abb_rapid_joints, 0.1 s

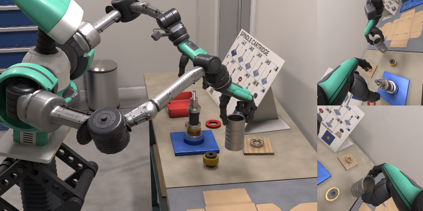R joints 90 30 -61 77 -113 77 -165, 645 -93 189, 0 0 -100, 89 46 0, 51, tips 16 13 124, 24 79 126, 6 79 126, -10 43 56, -22 42 50. L joints 132 48 -105 110 92 -62 38, 511 86 234, 1 0 -100, -89 45 -1, 74, tips 15 -2 125, 24 -91 125, 6 -91 125, -10 -40 66, -22 -39 60. Torso joints 232. Camera 600 -1528 875, -12 91 -41, 99 12 -2
T_ROB_R: MoveAbsJ [90.1,29.6,-61.3,77.3,-112.9,76.7,-164.5], vmax, fine, tool0;
T_ROB_R: g_MoveTo 50.6;
T_ROB_R: Set_thumb [15.5,13.2,124.3];
T_ROB_R: Set_index [24.3,78.8,125.7];
T_ROB_R: Set_middle [6.4,78.7,125.7];
T_ROB_R: Set_ring [-10.5,42.9,55.6];
T_ROB_R: Set_little [-22.1,42.1,50.5];
T_ROB_L: MoveAbsJ [131.6,47.6,-105.0,110.2,92.0,-61.6,38.3], vmax, fine, tool0;
T_ROB_L: g_MoveTo 74.4;
T_ROB_L: Set_thumb [14.8,-1.7,124.6];
T_ROB_L: Set_index [24.2,-91.0,125.4];
T_ROB_L: Set_middle [6.1,-91.1,125.3];
T_ROB_L: Set_ring [-10.0,-40.3,66.1];
T_ROB_L: Set_little [-21.5,-39.1,59.7];
Set_torso [231.9];

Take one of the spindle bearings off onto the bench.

T_ROB_R: MoveAbsJ [86.2,31.2,-63.1,79.3,-115.9,72.9,-161.4], vmax, fine, tool0;
T_ROB_R: g_MoveTo 35.7;
T_ROB_R: Set_thumb [17.0,34.2,120.5];
T_ROB_R: Set_index [22.9,68.0,124.3];
T_ROB_R: Set_middle [6.4,67.8,123.2];
T_ROB_R: Set_ring [-10.2,42.3,55.8];
T_ROB_R: Set_little [-21.4,41.2,50.9];
T_ROB_L: MoveAbsJ [131.6,47.8,-105.0,110.5,92.0,-61.5,38.3], vmax, fine, tool0;
T_ROB_L: g_MoveTo 74.6;
T_ROB_L: Set_thumb [14.8,-0.9,124.6];
T_ROB_L: Set_index [24.2,-91.2,125.4];
T_ROB_L: Set_ring [-10.0,-40.3,66.0];
T_ROB_L: Set_little [-20.7,-38.9,58.8];
